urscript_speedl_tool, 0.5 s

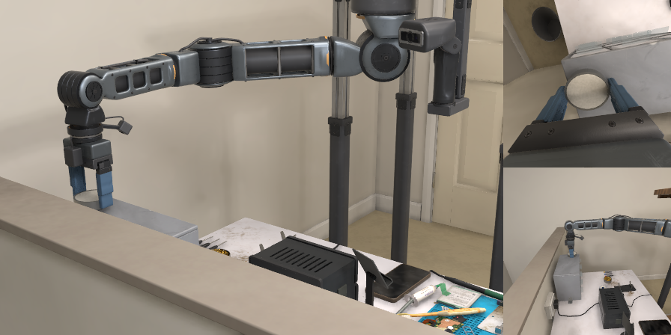R -337 479 1312, 1 100 -1, 77 -1 -64, 75. Camera 719, -1 31 95, 100 2 0

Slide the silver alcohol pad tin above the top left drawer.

speedl(in_tool([0.000, 0.000, -0.036, 0.00, 0.00, 0.00]), a=5)
rq_move(65)
